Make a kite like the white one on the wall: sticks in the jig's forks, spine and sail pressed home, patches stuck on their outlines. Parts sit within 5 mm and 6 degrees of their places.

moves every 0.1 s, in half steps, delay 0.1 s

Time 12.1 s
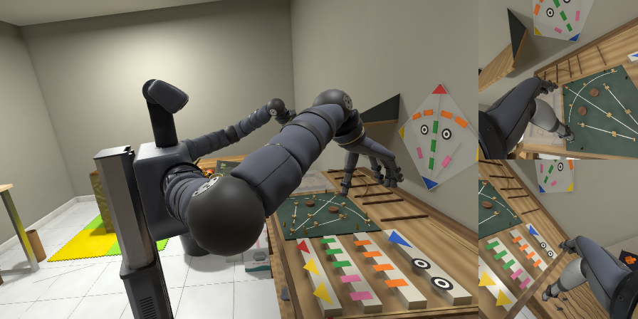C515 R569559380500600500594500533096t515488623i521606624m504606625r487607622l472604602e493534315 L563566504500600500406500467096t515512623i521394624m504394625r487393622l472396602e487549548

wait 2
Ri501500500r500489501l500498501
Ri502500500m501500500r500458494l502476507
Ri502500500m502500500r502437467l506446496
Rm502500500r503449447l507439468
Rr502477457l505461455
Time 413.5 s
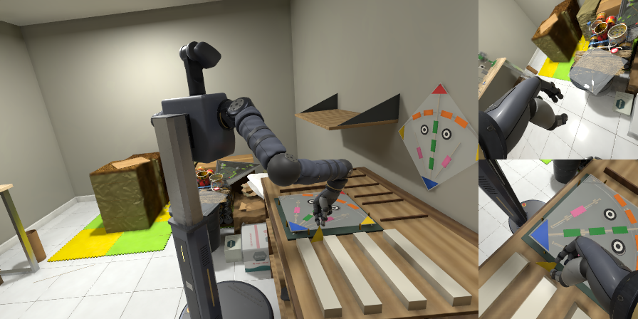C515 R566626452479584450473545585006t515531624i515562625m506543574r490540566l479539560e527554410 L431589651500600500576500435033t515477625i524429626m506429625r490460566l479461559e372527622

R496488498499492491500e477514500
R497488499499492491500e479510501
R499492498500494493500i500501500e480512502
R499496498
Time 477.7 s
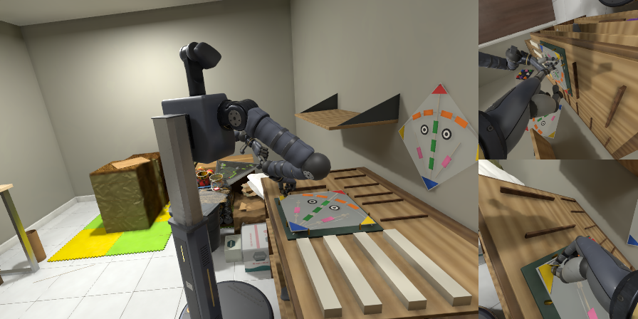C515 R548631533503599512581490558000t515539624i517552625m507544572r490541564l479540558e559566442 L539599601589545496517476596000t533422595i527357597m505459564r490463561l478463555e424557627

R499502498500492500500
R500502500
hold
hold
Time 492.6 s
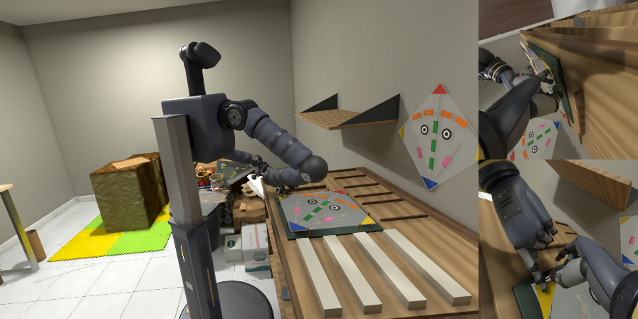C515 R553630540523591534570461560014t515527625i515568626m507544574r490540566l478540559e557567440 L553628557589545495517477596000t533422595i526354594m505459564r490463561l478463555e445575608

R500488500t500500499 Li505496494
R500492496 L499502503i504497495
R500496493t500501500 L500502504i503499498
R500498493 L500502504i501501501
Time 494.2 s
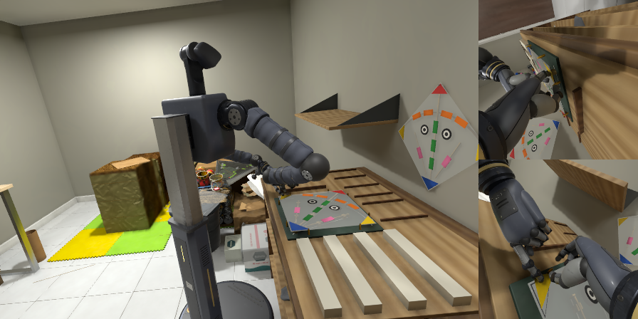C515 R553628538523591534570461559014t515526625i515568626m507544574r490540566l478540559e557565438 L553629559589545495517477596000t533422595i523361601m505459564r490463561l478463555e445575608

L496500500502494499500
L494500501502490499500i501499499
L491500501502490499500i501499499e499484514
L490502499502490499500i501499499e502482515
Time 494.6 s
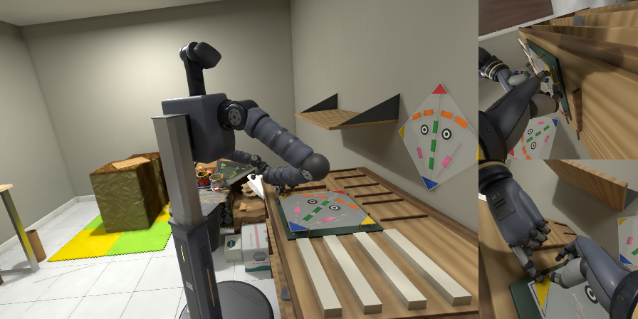C515 R553627538523591534570461559014t515526625i515568626m507544574r490540566l478540559e557565438 L552629559589545499513477596000t533422595i523360600m505459564r490463561l478463555e444574609

L492502498500490500500e500486512
L495500499i501499499e500494507
L497500499i501499499e499498503
Li501499499
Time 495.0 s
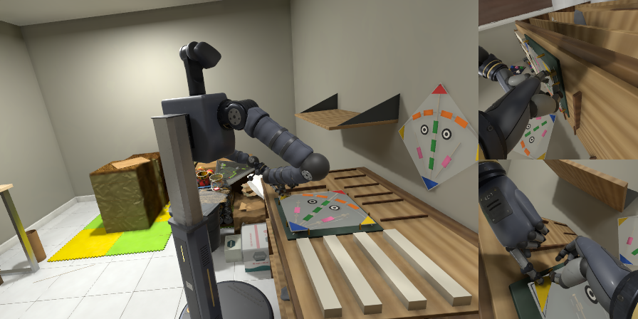C515 R553628538523591534570461559014t515526625i515568626m507544574r490540566l478540559e557565438 L550629559589545505507477597000t533422595i523359599m505459564r490463561l478463555e444572612

hold
Li501499499
hold
L499500498i501499499
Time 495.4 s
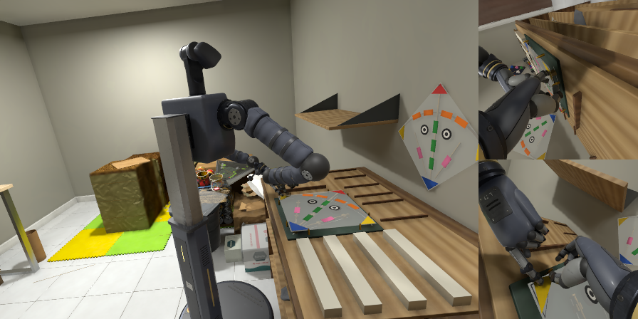C515 R553627538523591534570461559014t515526625i515568626m507544574r490540566l478540559e557565438 L550629559589545505507477597000t533422595i523358598m505459564r490463561l478463555e444572612

L498500497i501499499
L496500498
L496500498i501499499
L499496498i501499499
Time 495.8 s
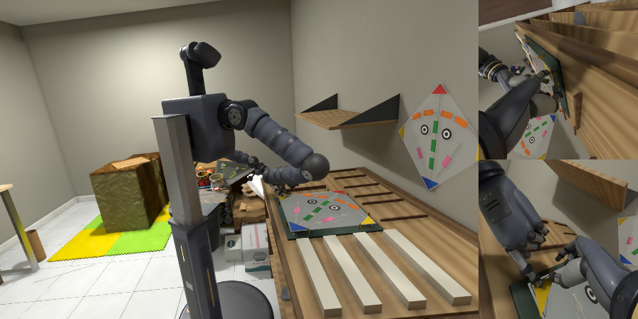C515 R553628538523591534570461559014t515526625i515568626m507544574r490540566l478540559e557565438 L550629558589545505507477597000t533422595i524357598m505459564r490463561l478463555e444572612

L500494500
L500492500i501499499
L500490500i501500500
L500490500i501500500
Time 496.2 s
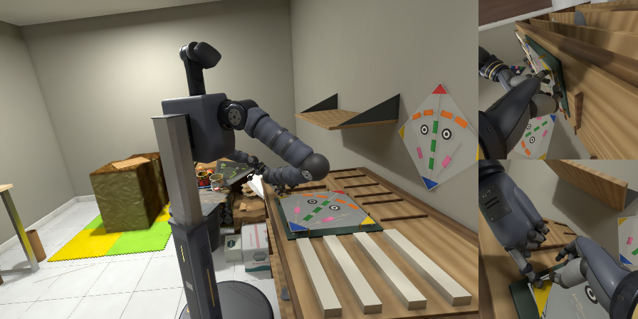C515 R553627538523591534570461559014t515526625i515568626m507544574r490540566l478540559e557565438 L550627558589545505507477597000t533422595i525356596m505459564r490463561l478463555e444571613

L500492500i501500500
Li501500500
Li501500500
Li501500500
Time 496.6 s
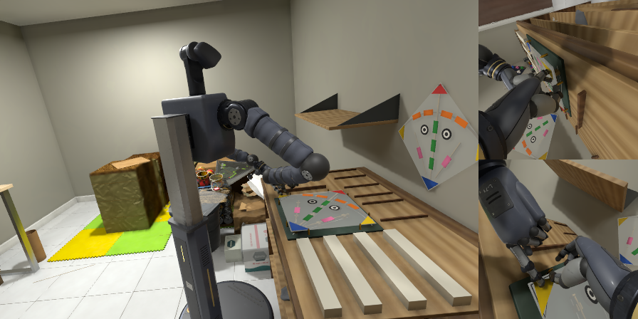C515 R553627538523591534570461559014t515526625i515568626m507544574r490540566l478540559e557565438 L550626558589545505507477597000t533422595i526356597m505459564r490463561l478463555e444570613

hold
R500496500
R499478498
R496458498501500497500
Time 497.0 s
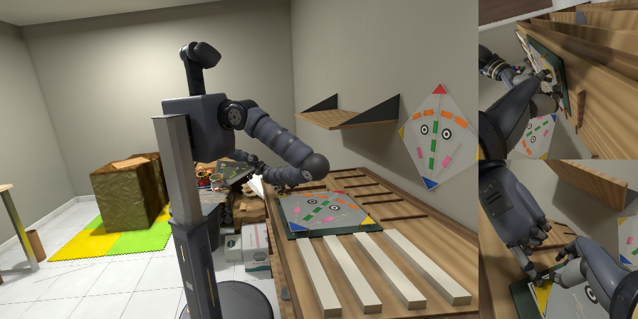C515 R553627538523591534570461559014t515526625i515568626m507544574r490540566l478540559e557565438 L550626558589545505507477597000t533422595i527356597m505459564r490463561l478463555e444570613

R490446492501500495500
R483442482505500492500
R470448473511500484500e494488482
R459456466515500475500e483500480 L499496498
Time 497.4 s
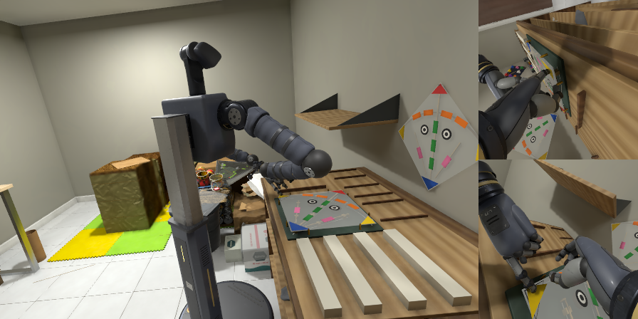C515 R551615536527589536568456558014t515526625i515568626m507544574r490540566l478540559e558560435 L550626558589545505507477597000t533422595i527356597m505459564r490463561l478463555e444570613

R452462461518498471500e475506477 L500484500
R452462461519498470500 L498468501
R453464463520498472500 L498458501500498504500
R456468465517498474500 L499454503496494509500
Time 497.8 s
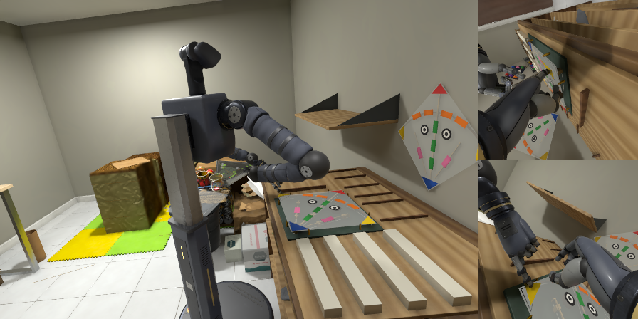C515 R543607529542578546558438553014t515526625i515568626m507544574r490540566l478540559e554561431 L550623558589545505507477597000t533422595i527356597m505459564r490463561l478463555e443569614

R465476472513500478500 L499458505493490516500
R474482480510500485500 L496468505490488522500
R487490489507500491500 L496478505486488524500
R495498496 L496486505486486527500
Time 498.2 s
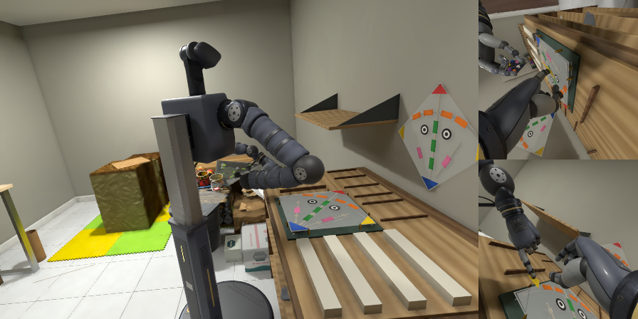C515 R535601523553566554547425546014t515526625i515568626m507544574r490540566l478540559e549563428 L549615559583555508503482598000t533422595i527356597m505459564r490463561l478463555e444567616

L493494504486486527500
L493496504487486526500
L491496505487486526500
L492496502487486526500
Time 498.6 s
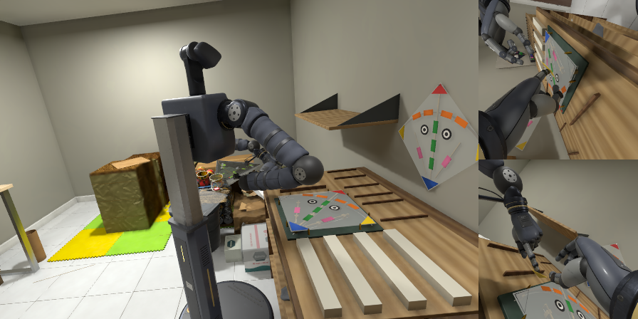C515 R535600523554564554546423545014t515526625i515568626m507544574r490540566l478540559e549563428 L547613560570571509495492600000t533422595i527356597m505459564r490463561l478463555e446565617

L492498502490488522500
L494498501491492517500
L496498500494496510500
hold
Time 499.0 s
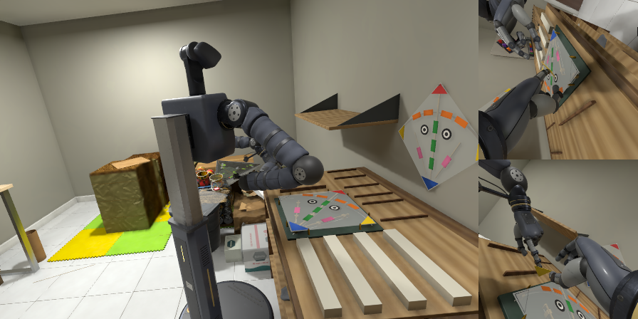C515 R535600523554564554546423545014t515526625i515568626m507544574r490540566l478540559e549563428 L545613560557582509488498599000t533422595i527356597m505459564r490463561l478463555e448563617

L500500500
hold
hold
R504502502499502505500
R507506508500506512500
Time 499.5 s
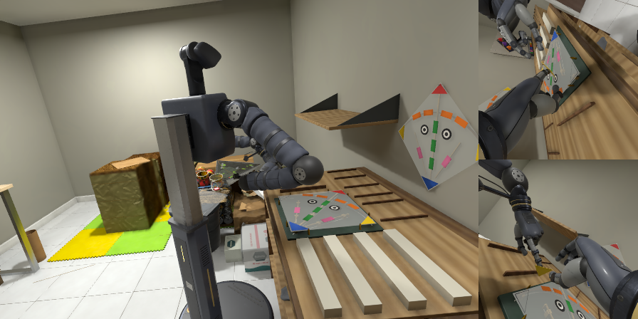C515 R535601523554565554546424545014t515526625i515568626m507544574r490540566l478540559e549563428 L545613560555583508487499599000t533422595i527356597m505459564r490463561l478463555e448563617

R512508512501508518500
R513510513501510521500
R513510513499508519500
R512512512498506513500
